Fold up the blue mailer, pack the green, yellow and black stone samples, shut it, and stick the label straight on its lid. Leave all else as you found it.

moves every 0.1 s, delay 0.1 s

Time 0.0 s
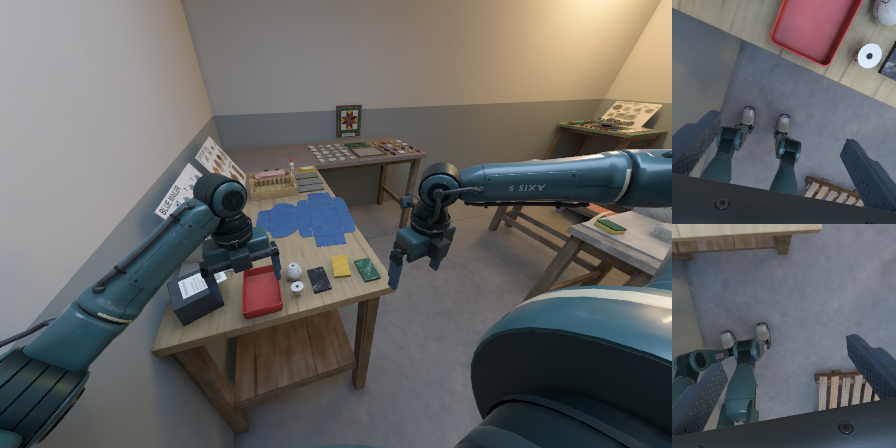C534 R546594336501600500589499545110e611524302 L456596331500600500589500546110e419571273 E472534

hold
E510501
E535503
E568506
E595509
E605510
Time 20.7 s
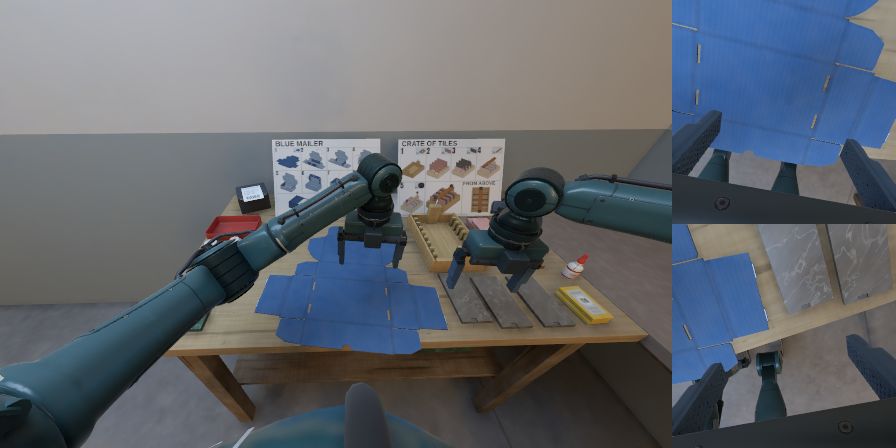C537 R576596323500600500600500490110e625533266 L520597339500600500599500489110e457571311 E506537

R500519500e500519500 L500518500e500519500
R500518500e500519500 L500518500e500519500
R500519500e500519500 L500519500e500519500
R500519500e500519500 L500519500e500519500
R500518500e500519500 L500518500e500519500
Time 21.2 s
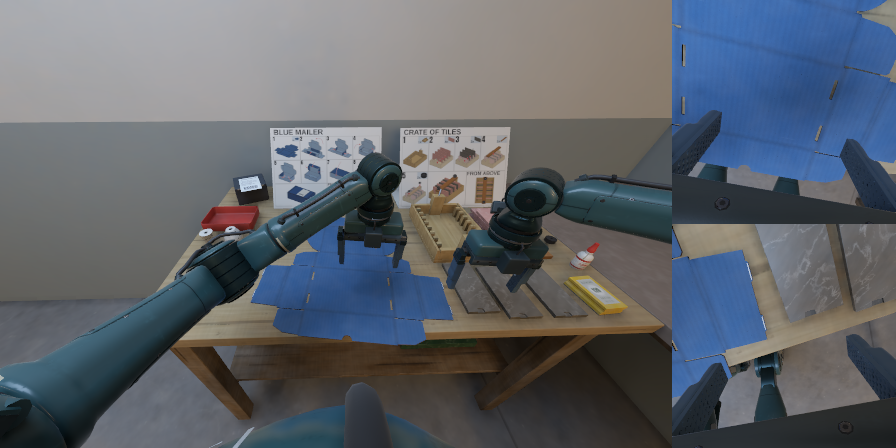C537 R576596323500600500600500490110e625533266 L520596339500600500599500489110e457571311 E506537

R500513500e500517500 L500514500e501517501
R500507500e500511500 L500507500e501511501
Le500503501
hold
R500500500
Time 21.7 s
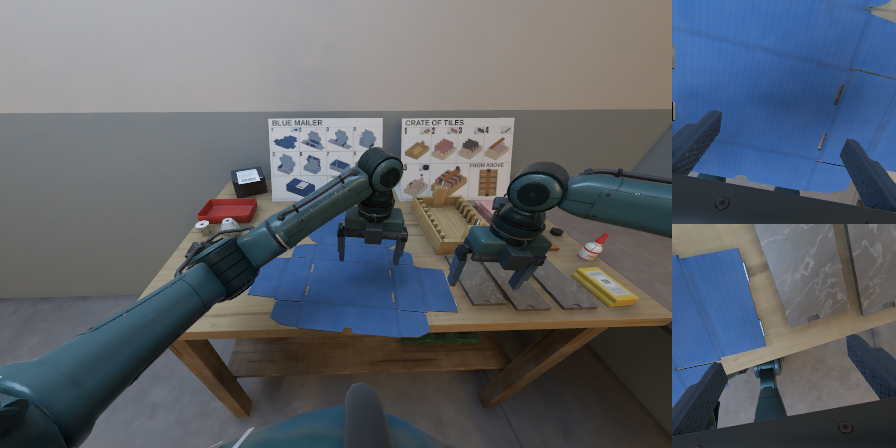C537 R576593323500600500600500490110e625532266 L520594339500600500599500489110e458569311 E506537

hold
R500501500500500500460 L500501500500500500460
R497502504500500500460 L495501503500500500460e495497502
R494503511500500500460 L488502506500500500460e486494504
R490505520500500500460 L477504512500500500460e473489506
R486507528500501500460 L466506517500500500460e462485507
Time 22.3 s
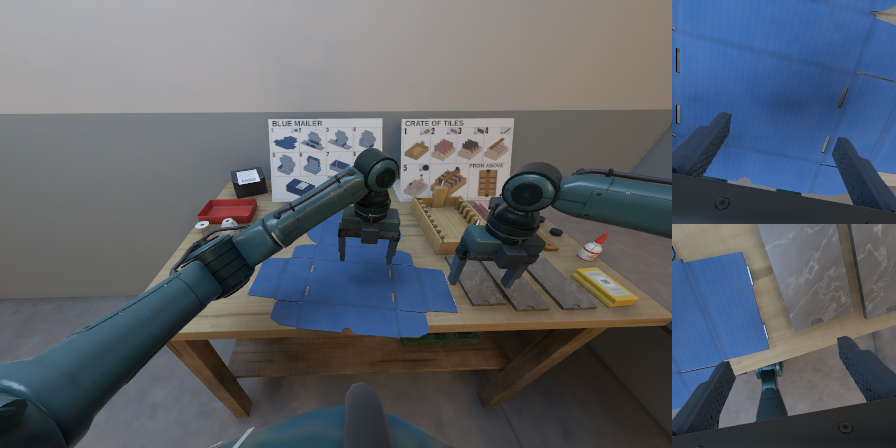C537 R575595326500600500600500490086e622532271 L517595341500600500599500489085e451567313 E506537

R484508532500501500460 L460506520500500500460e457480506
R484507533500500500460 L458506521500500500460e459478504
R484507532500500500460 L458506521500500500460e464484500
R483508532501500500460 L458507522499500500460e470494496
R483508533501500500460 L457507522499500500460
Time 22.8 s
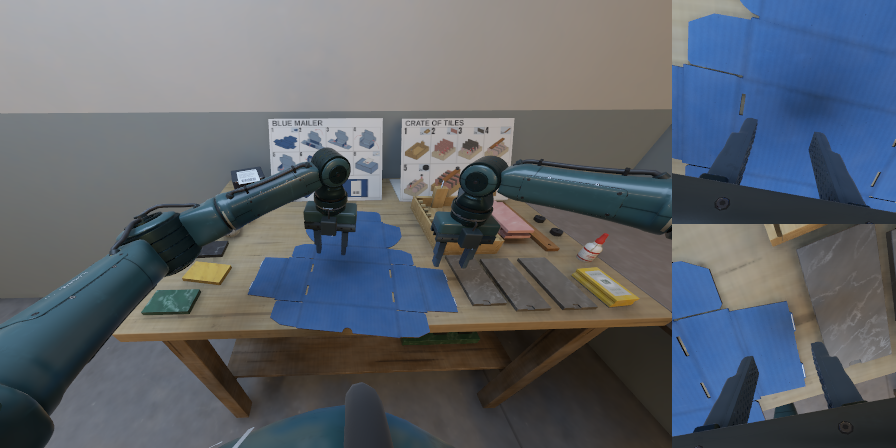C537 R566598344500600499599500489041e609534286 L495598352500600500599500489040e431558314 E506537

R484508532500500499464 L457507521500500500464
R487507527 L459507521
R490504520501500500500 L460506520
R495502511 L467505516
L478503511
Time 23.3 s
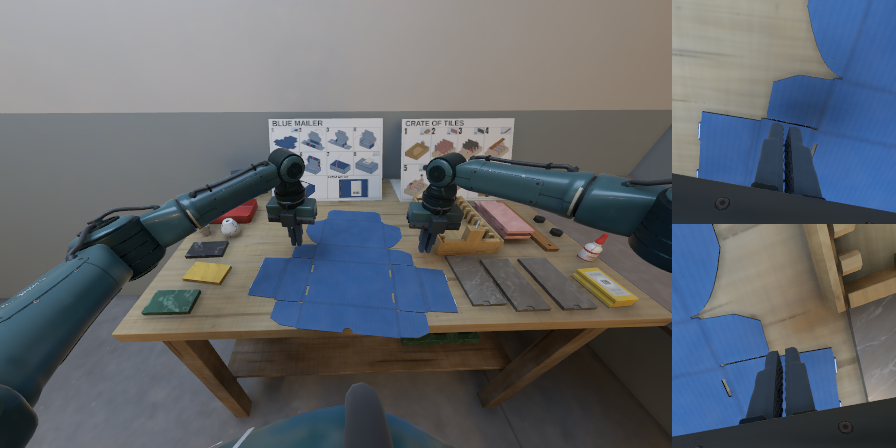C537 R559602358500600499599500489000e597537294 L471602365500600500599500489000e420559311 E506537

L489502506
L496500502
L499500501
hold
hold
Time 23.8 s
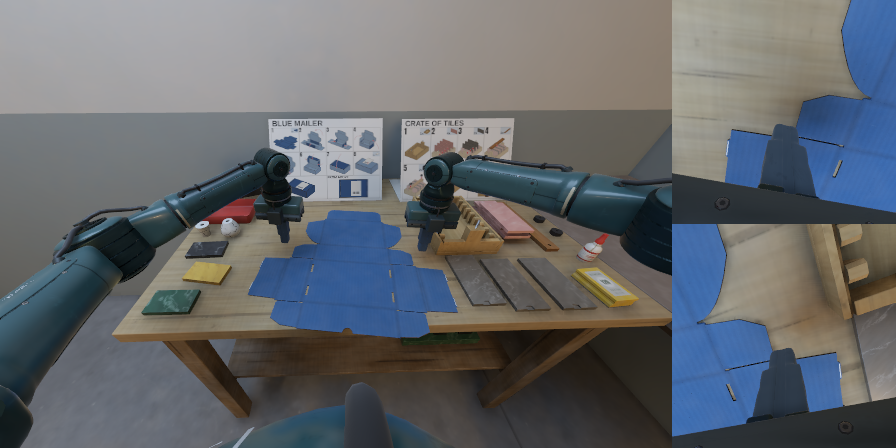C537 R559602358500600500599500489000e597538294 L467603366500600500599500489000e419559311 E506537

R500505500 L501504500
R499511500 L501511500
R499519500 L501519499
R499525499 L501525499
R499522499 L501522500
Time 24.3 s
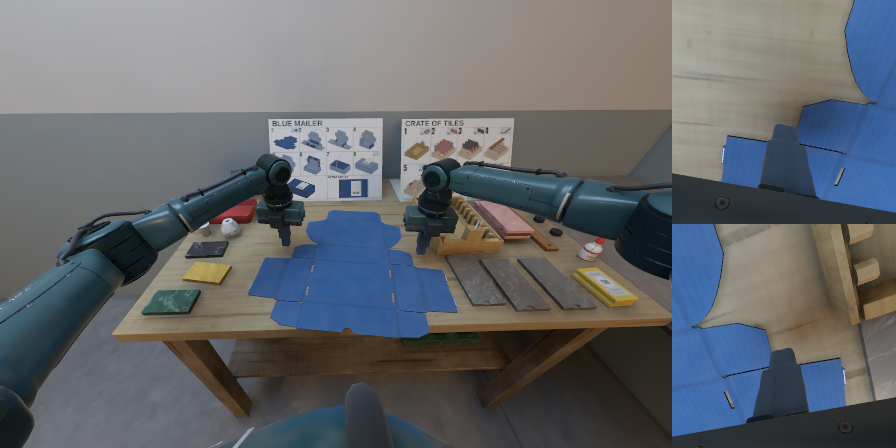C537 R559608358500600500599500489000e596541295 L468609366500600500599500489000e419562310 E506537

R499514500e498504501 L501514500
R499507500 L501507500
R500502500
hold
hold
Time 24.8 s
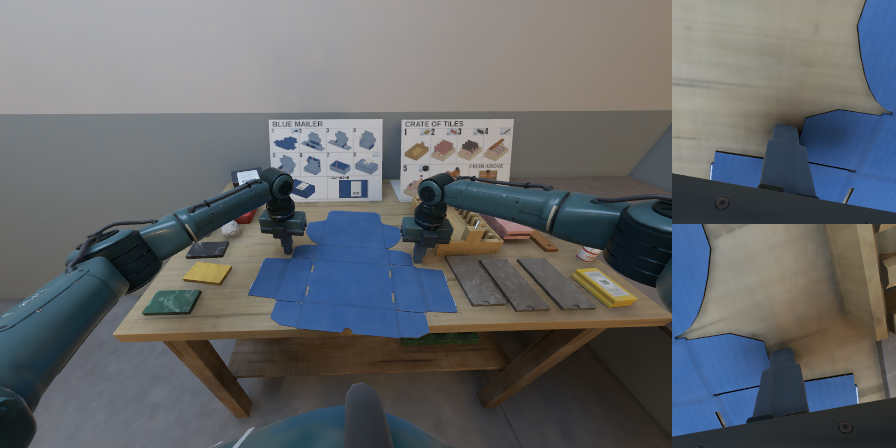C537 R558613359500600500599500489000e596543295 L468614367500600500599500489000e420564310 E506537

R496502500 L504503499
R493502501 L507502499
R493500501 L507501499
R496498500 L504498500
R496495500 L503495500
R496491500 L504491499
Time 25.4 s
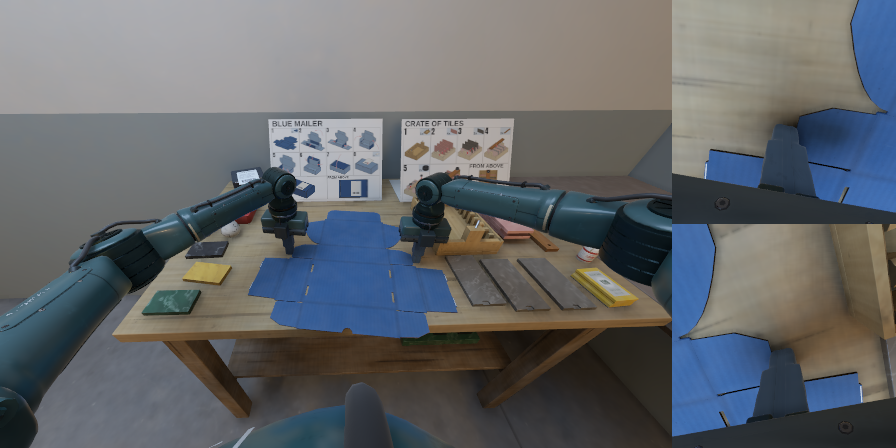C537 R557613358501600500599499489000e595542296 L469613366499600500599501490000e421563310 E506537

R494487500 L506486499e500490503
R492484501 L508483499e502490504
R489482501 L511483499
R487483501 L513484499
R489490501 L511490499
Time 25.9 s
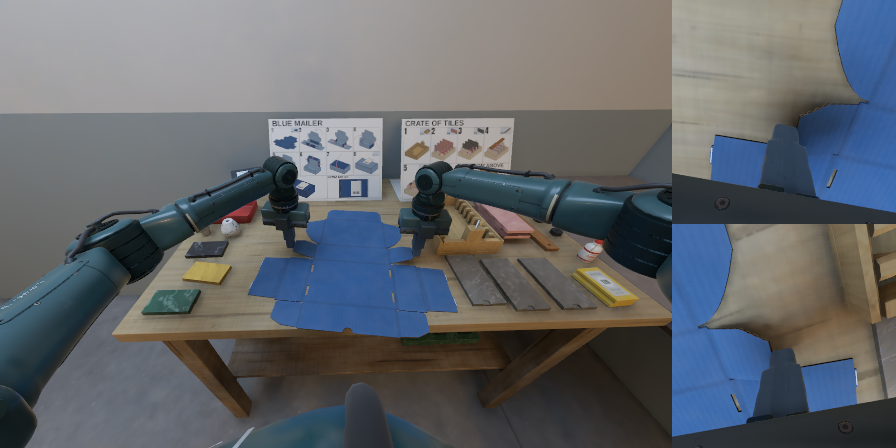C537 R555605359501600500599499489000e593539296 L472605366499600500599501490000e422559312 E506537

hold
hold
hold
R506504500 L494504501
R514507499 L486507501
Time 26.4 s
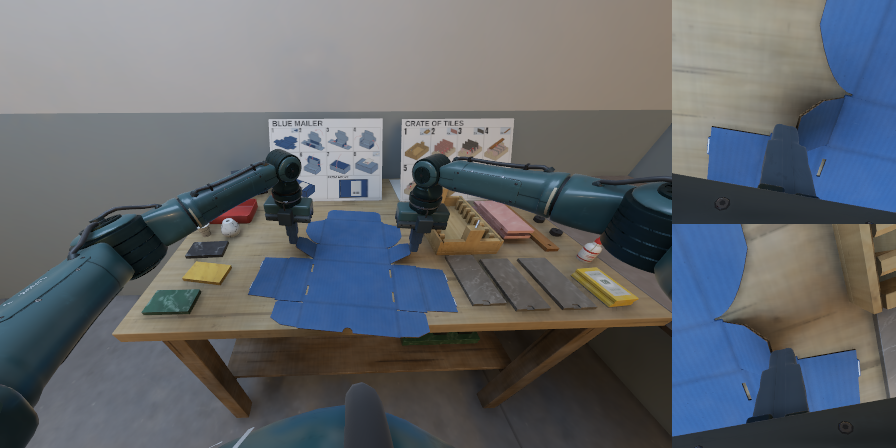C537 R554603359501600500599499489000e594539296 L473603366499600500599501490000e422559312 E506537

R517510498e510500495 L484510502
R513512498500500501500e508503496 L488513501500500499500
R504515500500500503500e505508497 L495516500500500497500
R497517500500500506500 L503516500499500494500
R492511501501500509500 L508510500499500491500
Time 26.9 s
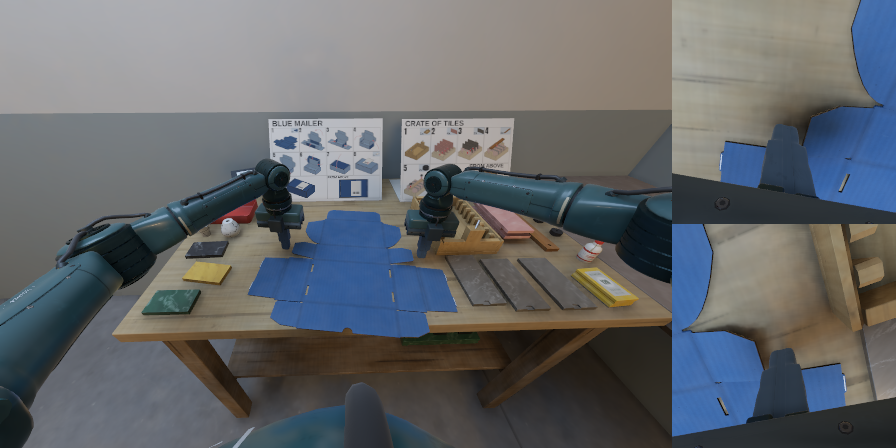C537 R559610358497600500599503489000e597542294 L468610366503600500599497489000e418563309 E506537

R491504501501500510500 L509504499499500490500
R492498500501500511500 L507498499499500490500
R495495500501500511500 L505495499499500489500
R495493500501500510500 L505494499499500489500
R493493501501500511500 L506494499499500489500
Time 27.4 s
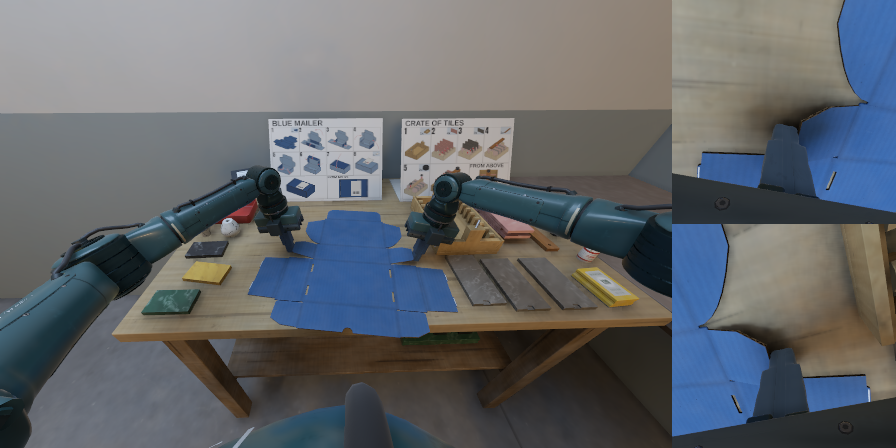C537 R556610359478598502597522489000e602545291 L471611366522597497597477490000e415566307 E506537

R489491501501500514500 L510490499499500487500
R485488501502500516500 L515487499498500484500
R481488502502500513500 L518488498498500487500
R481489502501500508500 L519489498499500492500
R479491502500500502500e491495507 L521491498500500498500
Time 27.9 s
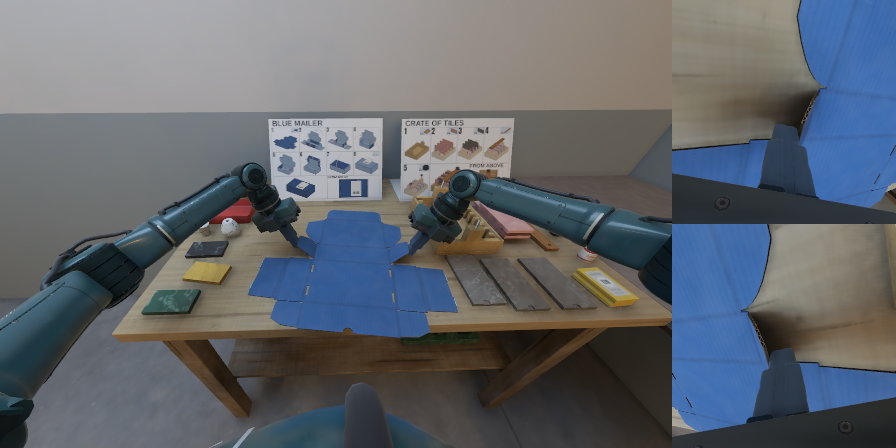C537 R549604360456590505589545491000e605548289 L478605365544590495589455491000e414568306 E506537

R479495502499500496500e485489511 L521495498501500504500
R480499503499500492500e482490511 L521499498501500508500
R481503502499500491500 L520502498501500509500
R482506502500500492500 L519506499501500508500
R483509502500500493500 L517509499501500507500
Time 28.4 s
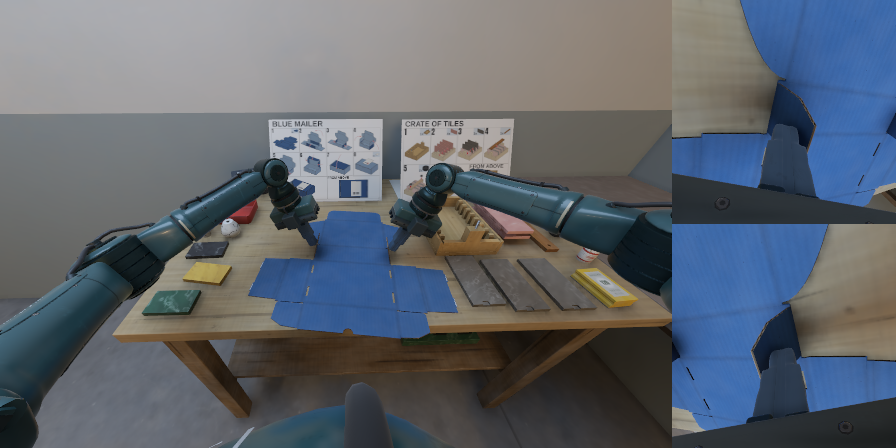C537 R538604361465594503593535490000e595545295 L489604364535594496593465490000e423566310 E506537

R486512502500500493500 L514512498501500507500
R488513501499500494500 L512514499501500506500
R491513501499500496500 L509513499
R494512500 L506511499500500501500
R497507500 L503507499
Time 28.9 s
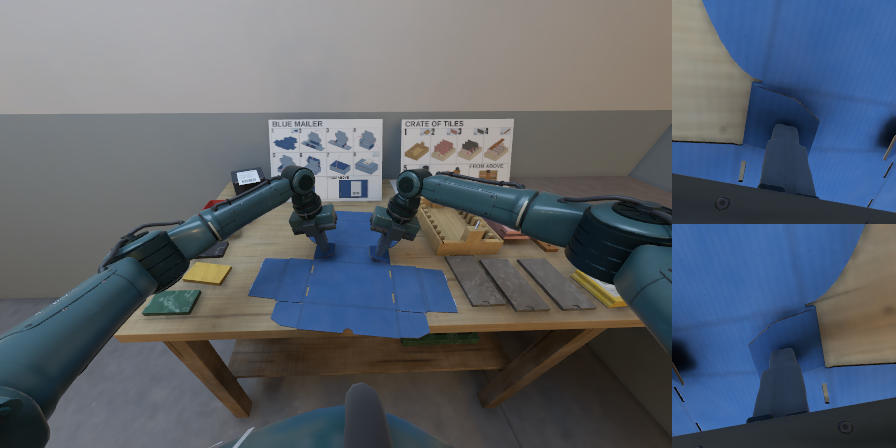C537 R531610361475597502596525490000e587547299 L496610363526597498596474490000e430567312 E506537

R500501500 L501501500
R501492500500500499500 L499492499500500501500
R503482498500500497500 L497483498500500502500e497488504
R507469494500500495500e505478498 L492470496500500505500e497490502
R513462489499500493500e508472496 L485462492501500508500e492479504
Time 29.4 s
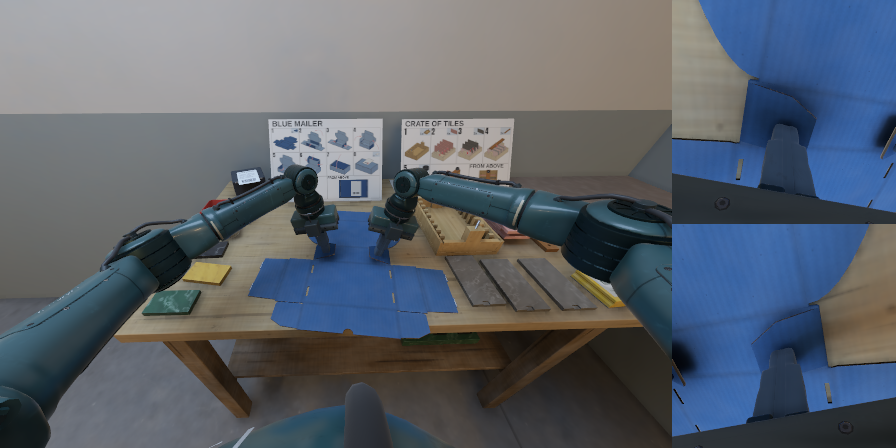C537 R532605360478597502597522490000e588541299 L495606363523597498597477490000e429563312 E506537

R524470480499500490500e517474491 L474470485501500509500
R534484471499500489500 L461484479500500510500
R540496469499500490500 L455496477500500510500
R542504469499500492500 L453503478500500509500
R543510472499500494500 L452510481500500507500
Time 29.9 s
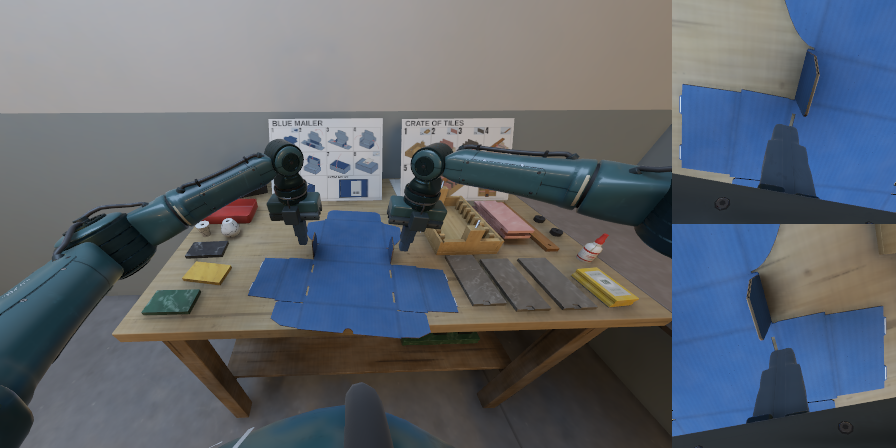C537 R548595347495600501599505489000e603532290 L477595353505600500599495490000e413558309 E506537

R543514476498500496500e530501477 L452515485500500504500
R542517480e528503476 L454517489
R540517484 L457517492
R532514488 L467514494
R521509492 L478510496
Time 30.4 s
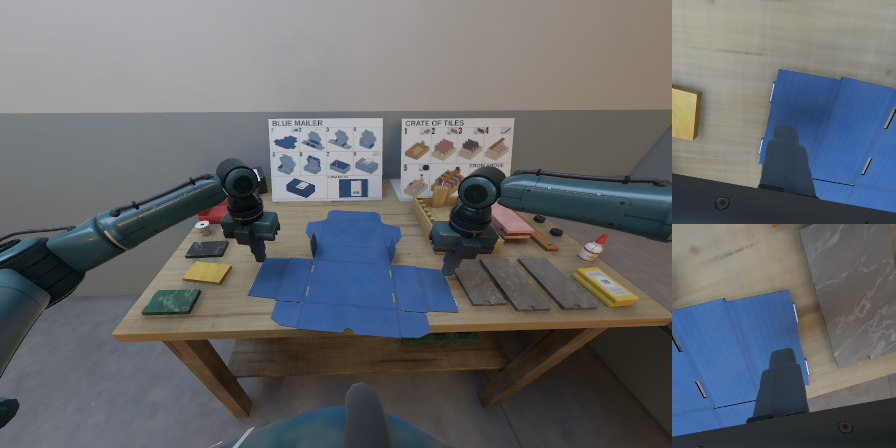C537 R572603335500600500599500489000e617535277 L450604346501600500599499490000e395560297 E506537

R510505496 L489505498
L496501500500500501500
hold
L501500500
L501501500
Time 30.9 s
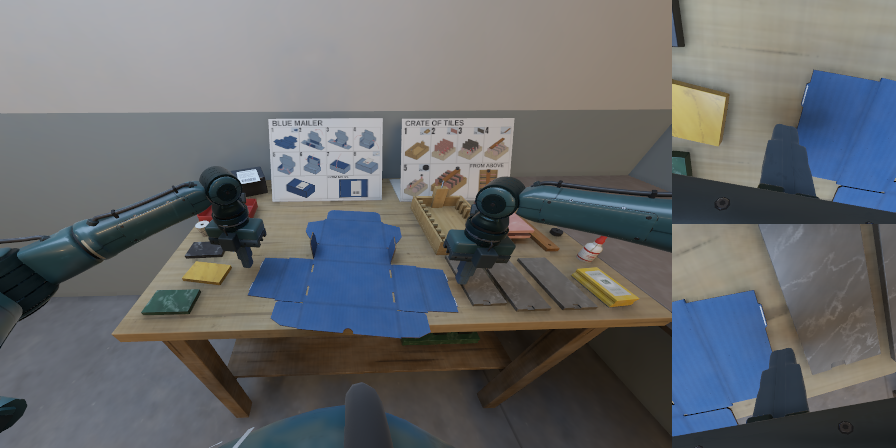C537 R574605334500600500599500489000e619535275 L448605346500600500599500490000e394560295 E506537

R500504500 L500505499
R500510499 L500510498
R500516499 L501516498
R500518500 L501519498
R499516500 L501516498
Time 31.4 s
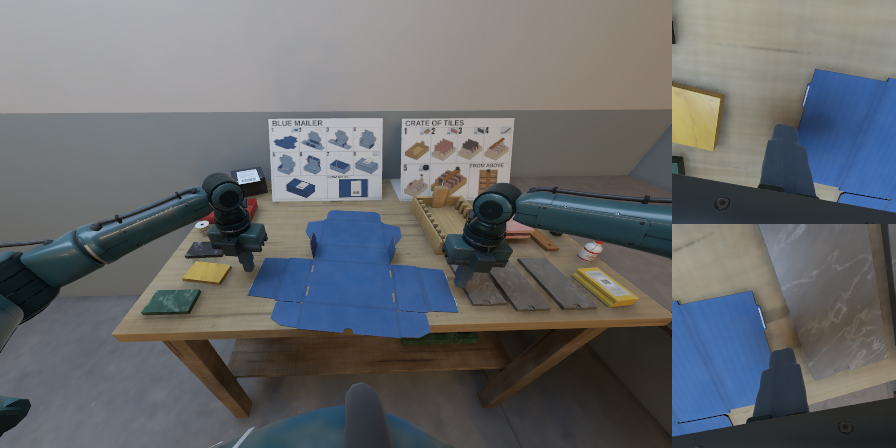C537 R574610334500600499599500489000e619538276 L448610345500600500599500490000e394562294 E506537

R499510500 L501510499e500500500
R496505500 L504504500
R494501501 L507502500
R493500501500499500500 L506500500
R496498500 L504498500
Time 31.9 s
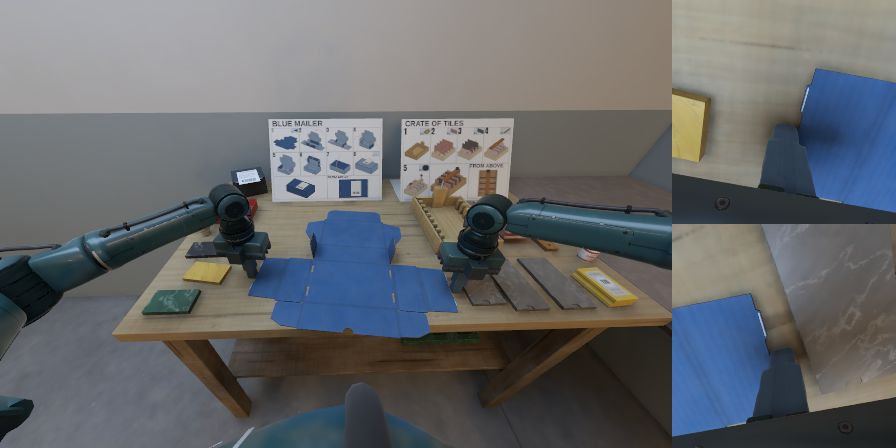C537 R573613334501600500599499489000e618539278 L449613345499600500599501490000e394563295 E506537

R497494500 L504495500500500499500
R496490500e500494500 L504491500
R495487501e499490500 L505487499
R493486501e498491501 L507485499
R490485501e498496502 L510484499
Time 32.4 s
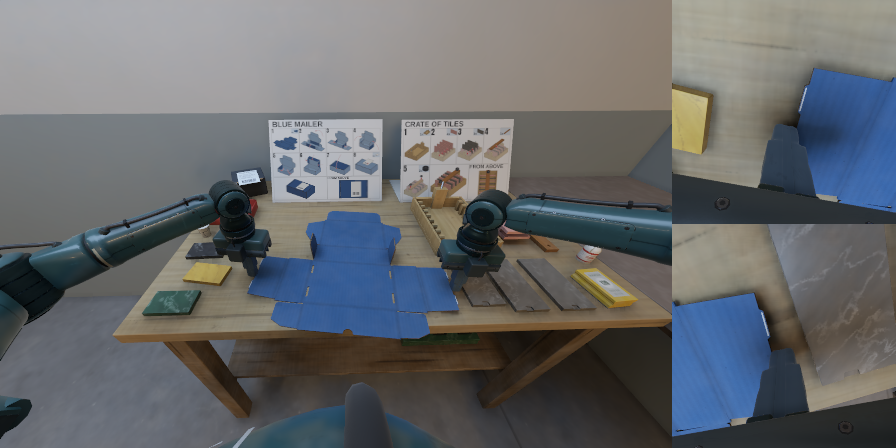C537 R572609334501600500599499489000e617536277 L450609345499600500600501490000e395561296 E506537

R487483501e497495503 L513483499
R485485501e495492504 L516485499
R484488502e494493505 L516488499
R488493501e496498504 L512493499
R495499501
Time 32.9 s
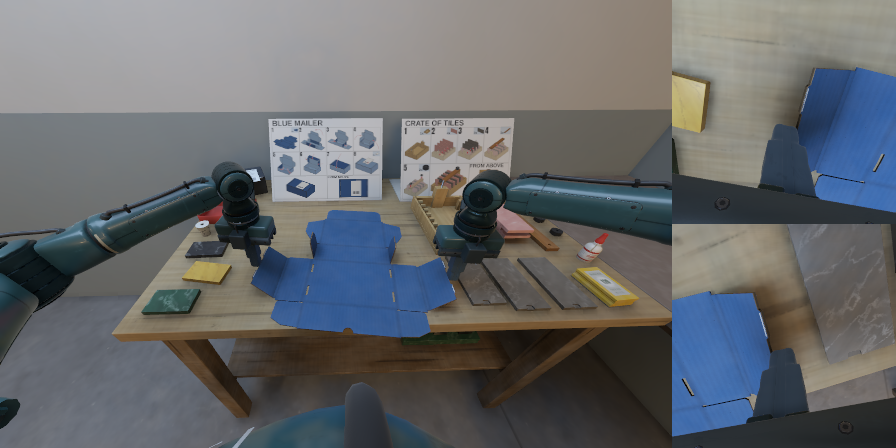C537 R567600335501600500599499489000e615533280 L455601344499600500600501490000e398559299 E506537

R505500500 L496500500
R510499498 L490499500
R505499494 L494499495
R494500488 L503500487
R485502478 L511503475
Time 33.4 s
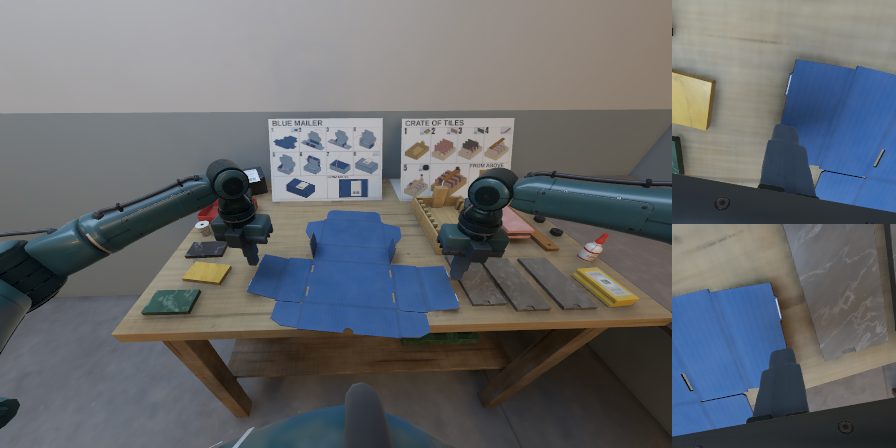C537 R569600333500600500599500490000e618533277 L453601343500600500599500490000e395559297 E506537

R478504469 L516505465
R475505466 L519505461
R476505467e500497500 L518505463
R482504475500500500500 L514504472
R488502484 L509502482
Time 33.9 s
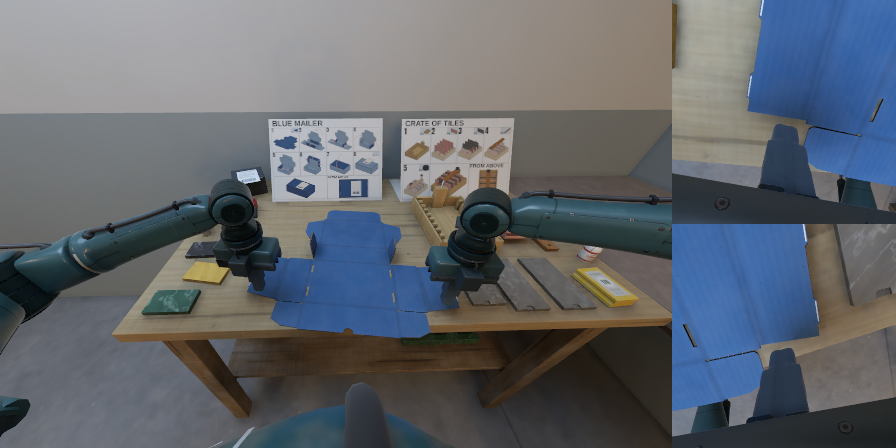C537 R557603316500600500599500490000e618533276 L461603324500600501599500490000e394562295 E506537

R494502492 L505501492
hold
L500500500
hold
R500501500 L500501500
R500505500 L500505500
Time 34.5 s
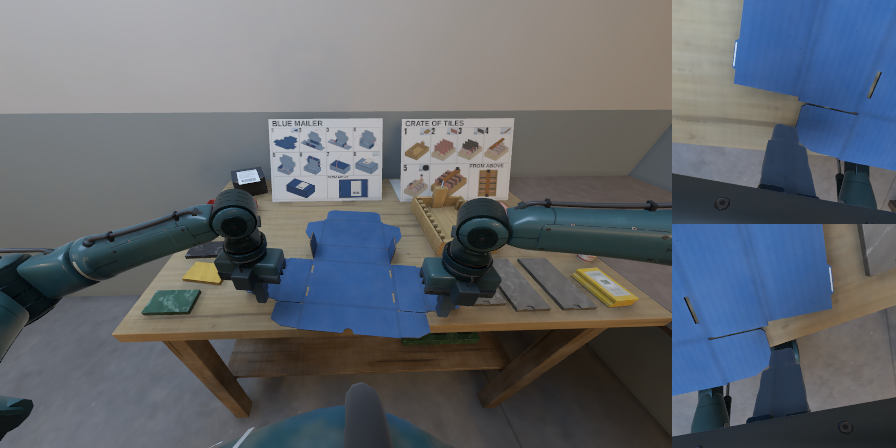C537 R554604313500600500599500490000e618533276 L463604321500600500599500490000e394562295 E506537

R499511500 L500511500
R498518501 L500518501
R498521501 L501522500
R499518500 L501518500
R499511500 L501511500
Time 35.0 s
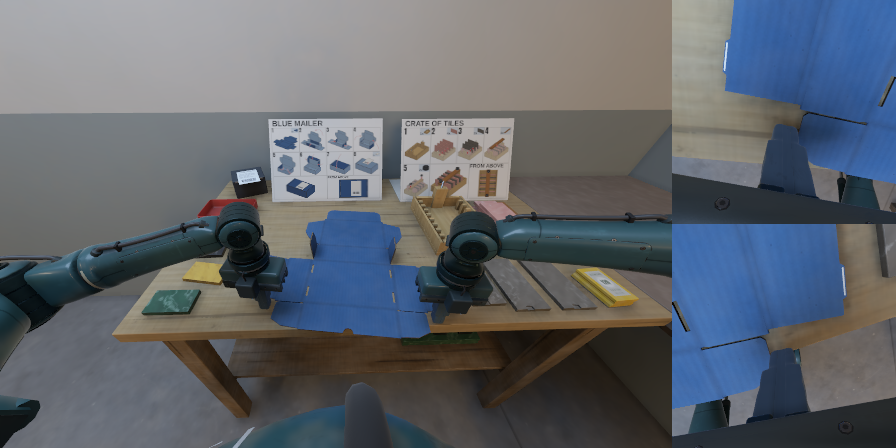C537 R554612313500600500599500490000e617538278 L464612321500600500599500490000e395566293 E506537

R496505500 L504505500
R493501501 L507501500
R494499501 L506500500
R497497501 L503498500
R496494501 L504494500
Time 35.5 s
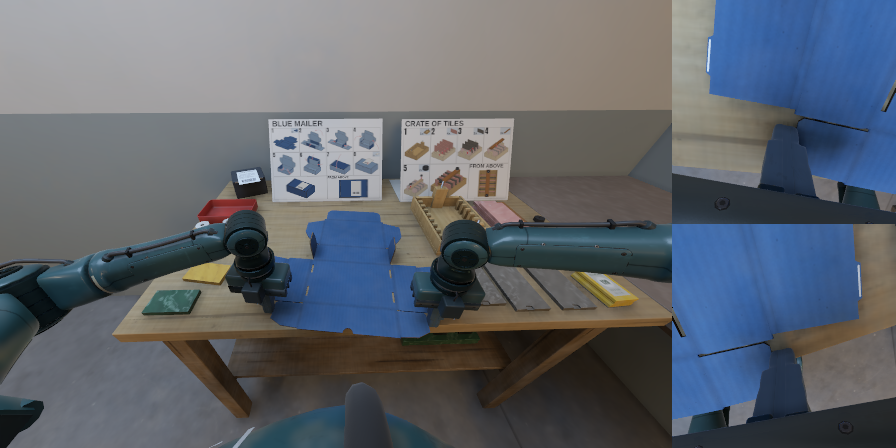C537 R552613314501600499599499490000e615538280 L465614321499600500600501490000e396567294 E506537

R496491500 L504490499
R494487500 L506487499
R492484501e497491502 L508484499
R490482501e494490504 L511483499
R488484502e495492504 L513484499
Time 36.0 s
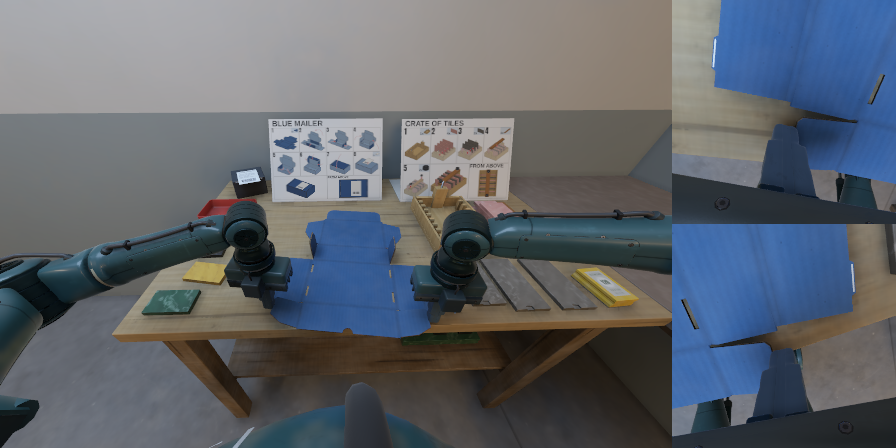C537 R551607314501600500599499489000e614534280 L466607321498600500600502490000e398565297 E506537

R490491501e495496504 L510491499
Re499498501 L506498499
Le500498501
hold
hold
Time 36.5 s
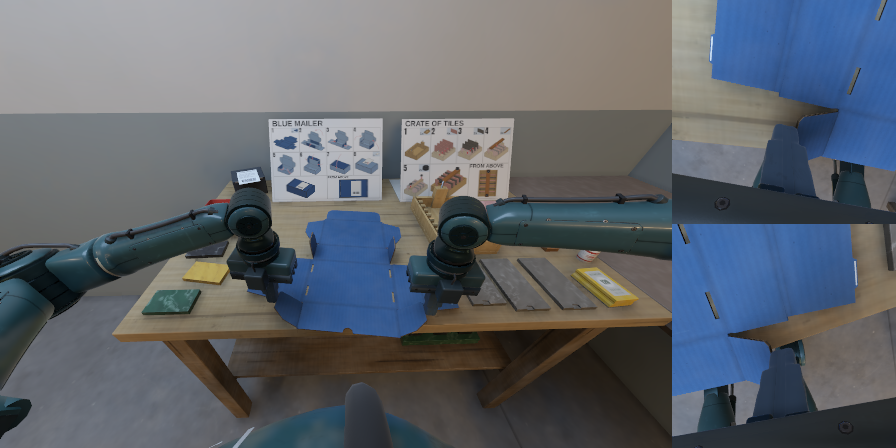C537 R548603314501600499599499490000e613532281 L469603321499600500600501490000e399563299 E506537

R506504500 L494504501
R513507499 L485507502
R515510498 L483510502
R512512498 L487513501500500499500
R504515500500500503500 L495516500499500497500
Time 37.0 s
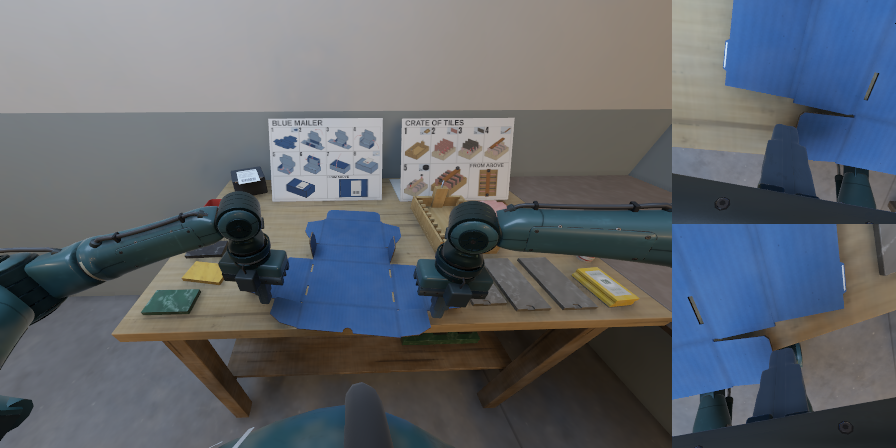C537 R553606313500600500599500490000e617535277 L463607321500600500599500490000e394563294 E506537

R497516501501501506500 L503516500499500494500
R493511501501501509500 L508510500500500491500
R491504500501500510500 L509504499500500490500
R492498500501500511500 L507498499499500489500
R494495500501500511500 L505494500499500489500
